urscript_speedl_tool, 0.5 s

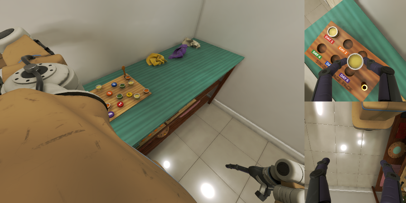R 426 621 35, 0 100 0, -67 0 74, 126, tips 0 -74 146, 0 74 147. L -699 483 302, -35 94 -3, -6 1 100, 34, tips 0 26 146, 0 -25 146. Base. Head 48 51. Camera 597, 0 78 63, 100 0 0

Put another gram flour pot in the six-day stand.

speedl(in_tool([0.001, 0.000, -0.001, 0.00, 0.00, 0.00]), a=5) # right
rq_move(0) # right
set_thumb([0.000, 0.000, 0.000]) # right
set_index([0.000, 0.000, 0.000]) # right
speedl(in_tool([0.074, -0.058, 0.081, -0.13, 0.01, 0.31]), a=5) # left
rq_move(216) # left
set_thumb([0.000, 0.000, 0.000]) # left
set_index([0.000, 0.000, 0.000]) # left
set_base([0.000, 0.000, 0.000])
set_head([0.00, 0.00])
